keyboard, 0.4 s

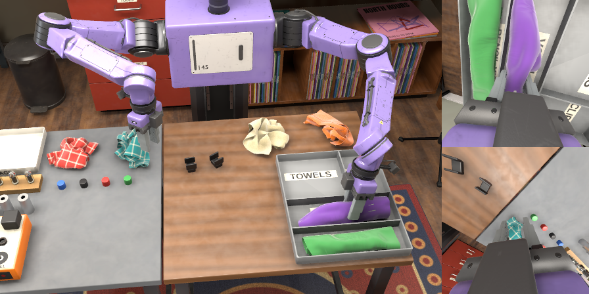R -226 1046 1025, 1 100 -9, -51 -7 -86, 33. L 325 1133 845, -14 97 -20, -11 18 98, 38. Base. Camera 1177, -2 72 69, 100 2 0

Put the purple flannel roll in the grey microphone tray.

L> a1 f7 w7 l1 x5
